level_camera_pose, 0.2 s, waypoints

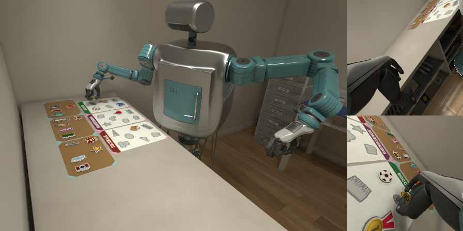R -487 507 1277, 0 100 0, -58 0 -81, 10, tips 18 30 107, 18 64 108, 7 44 63. L 388 403 595, 0 100 0, 94 0 33, 28, tips 16 -17 107, 16 -76 107, 6 -44 75. Base. Camera 535, 3 41 91, 100 -7 0
R378627569500600500442500419010t500500500i500500500m500500500 L597601399500600500594500533028t500500500i500500500m500500500 B500500500

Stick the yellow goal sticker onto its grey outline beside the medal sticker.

R378630569500600500441500419000t501516492i502485492 Lt500500499
